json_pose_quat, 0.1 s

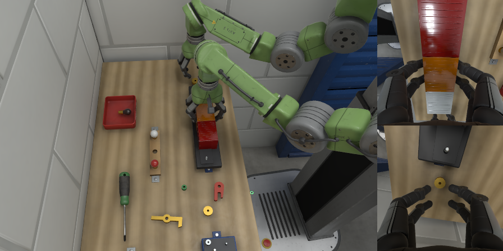R 419 -405 51, 0 0 -100, 99 14 0, 34, tips 18 -25 147, 18 25 147, -18 25 147, -18 -25 147. L 423 -177 79, 0 1 -100, 100 -8 0, 52, tips 18 34 146, 18 -34 146, -18 -34 146, -18 34 146. Base. Camera 582 393 881, -10 -55 -83, -99 16 2
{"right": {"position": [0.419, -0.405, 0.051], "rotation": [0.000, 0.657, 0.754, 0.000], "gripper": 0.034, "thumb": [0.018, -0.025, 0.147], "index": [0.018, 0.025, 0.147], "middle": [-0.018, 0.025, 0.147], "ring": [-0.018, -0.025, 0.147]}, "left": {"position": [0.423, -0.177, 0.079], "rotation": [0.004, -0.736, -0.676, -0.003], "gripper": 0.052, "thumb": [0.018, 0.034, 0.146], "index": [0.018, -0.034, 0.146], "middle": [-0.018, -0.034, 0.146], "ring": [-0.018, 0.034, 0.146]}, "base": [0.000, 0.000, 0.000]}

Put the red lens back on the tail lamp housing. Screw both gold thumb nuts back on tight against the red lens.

{"right": {"index": [0.018, 0.025, 0.146], "middle": [-0.018, 0.025, 0.146], "ring": [-0.018, -0.025, 0.146]}, "left": {"position": [0.422, -0.176, 0.075], "rotation": [0.004, -0.736, -0.677, -0.002], "gripper": 0.037, "thumb": [0.018, 0.013, 0.141], "index": [0.018, -0.004, 0.136], "middle": [-0.018, -0.002, 0.135], "ring": [-0.018, 0.004, 0.136]}}
